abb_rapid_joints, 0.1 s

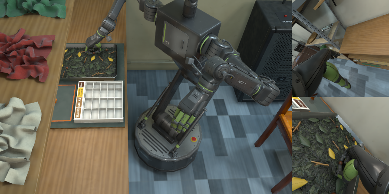R joints 91 112 -124 130 -153 46 -108, 288 -466 27, 1 -1 -100, 90 -43 2, 4, tips 17 32 106, 18 59 108, 6 43 74, -10 40 66, -21 39 59. L joints 111 71 -73 100 85 -93 29, 462 374 385, 0 0 -100, -100 0 0, 96, tips 15 12 123, 21 -106 124, 4 -106 125, -13 -107 122, -28 -104 102. Torso joints 443. Base. Camera 1019 697 1231, -47 -44 -77, -72 69 5
T_ROB_R: MoveAbsJ [90.6,112.4,-123.8,130.3,-153.3,45.9,-107.7], vmax, fine, tool0;
T_ROB_R: g_MoveTo 4.1;
T_ROB_R: Set_thumb [17.4,31.9,106.3];
T_ROB_R: Set_index [18.5,58.7,108.2];
T_ROB_R: Set_middle [6.4,43.5,73.6];
T_ROB_R: Set_ring [-10.2,40.1,65.7];
T_ROB_R: Set_little [-21.2,38.9,59.4];
T_ROB_L: MoveAbsJ [111.3,70.8,-73.4,100.4,85.3,-92.8,28.7], vmax, fine, tool0;
T_ROB_L: g_MoveTo 96.0;
T_ROB_L: Set_thumb [15.1,12.0,123.1];
T_ROB_L: Set_index [21.1,-105.7,124.2];
T_ROB_L: Set_middle [4.0,-106.2,125.3];
T_ROB_L: Set_ring [-12.5,-106.9,121.5];
T_ROB_L: Set_little [-28.1,-104.4,102.2];
Set_torso [442.6];
Set_base [0.0,0.0,0.0];

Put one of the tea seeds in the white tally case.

T_ROB_R: MoveAbsJ [90.7,112.2,-123.9,130.2,-153.4,45.9,-107.6], vmax, fine, tool0;
T_ROB_R: g_MoveTo 0.3;
T_ROB_R: Set_thumb [17.5,34.2,105.5];
T_ROB_R: Set_index [18.5,55.9,107.4];
T_ROB_R: Set_middle [6.4,43.4,71.2];
T_ROB_R: Set_ring [-10.2,40.1,63.3];
T_ROB_R: Set_little [-20.6,38.9,56.9];
Set_base [0.0,0.2,0.0];
